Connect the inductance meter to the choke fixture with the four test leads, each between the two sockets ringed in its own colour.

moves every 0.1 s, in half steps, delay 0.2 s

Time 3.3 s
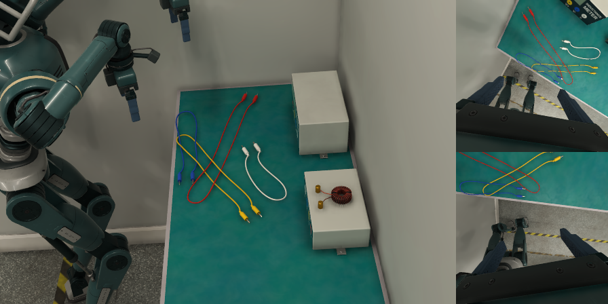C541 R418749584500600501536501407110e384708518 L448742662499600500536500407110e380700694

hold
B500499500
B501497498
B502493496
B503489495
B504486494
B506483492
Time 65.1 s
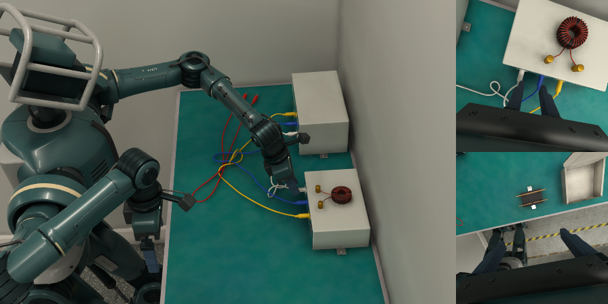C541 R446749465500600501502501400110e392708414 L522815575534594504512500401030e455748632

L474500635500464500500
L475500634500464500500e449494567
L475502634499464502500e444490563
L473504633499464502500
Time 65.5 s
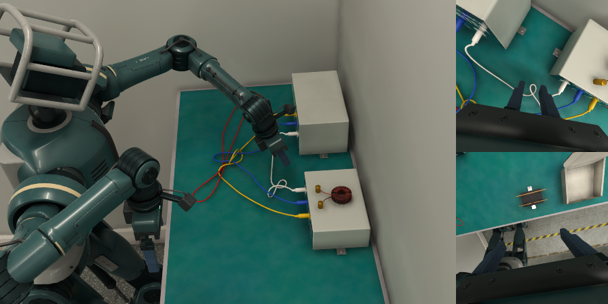C541 R446749465500600501502501400110e392708414 L517814603532594513538500407030e444747648

L474506635502464501500
L473508633502464501500
L473508633500464500500
L473510633500464500500e453496533
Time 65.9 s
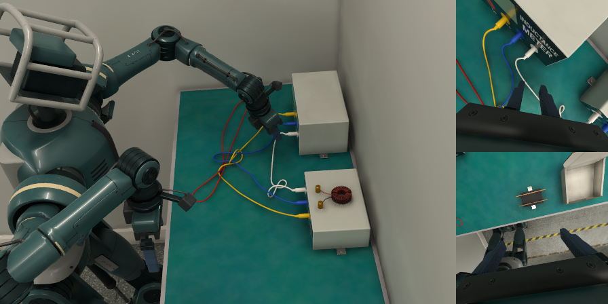C541 R446749465500600501502501400110e392708414 L512815627528594519558500418030e435747657

L474512635500464500500
L474512631500464500500
L472514631500464500500
L474516628500464500500
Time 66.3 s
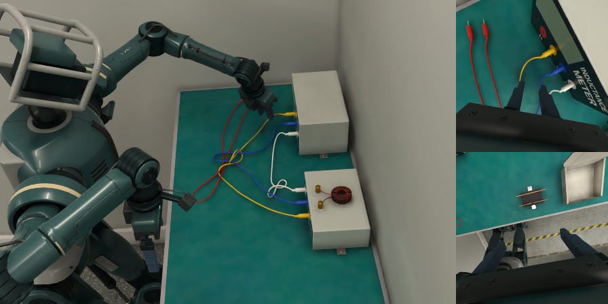C541 R446749465500600501502501400110e392708414 L507817655522594526577500436030e425747664

L475516627503464500500
L478516604502472501500e497502500
L483512576500480500500
L493506541501488498500
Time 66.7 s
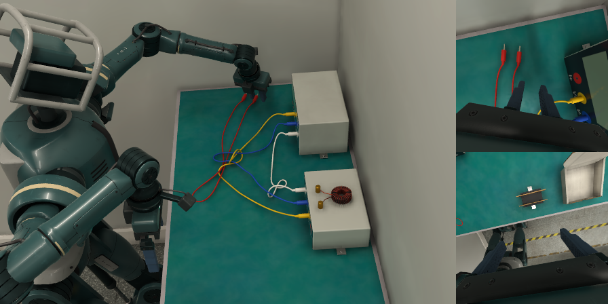C541 R446749465500600501502501400110e392708414 L501820682514594531591500459030e420749667

L497502515
hold
hold
L499516512
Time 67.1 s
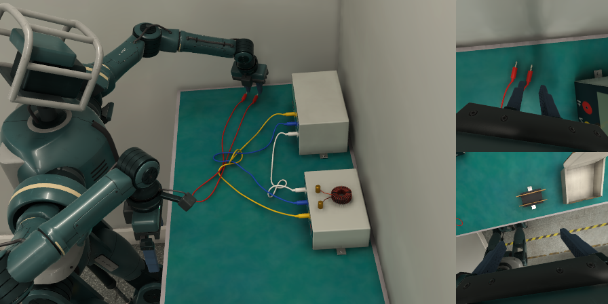C541 R446749465500600501502501400110e392708414 L499822693511594533595500468030e421749667

L500534522499502502500
L500546524
L502546518
L499540512
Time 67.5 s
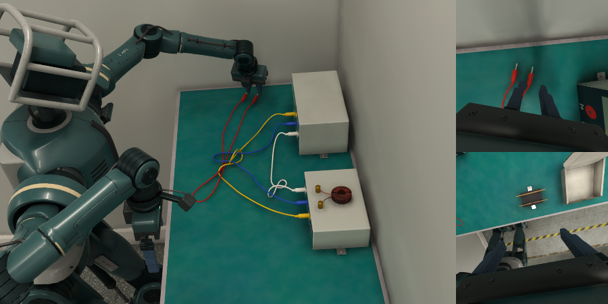C541 R446749465500600501502501400110e392708414 L498827696511594532594500467030e422752665

L499534504
L500520503
hold
hold
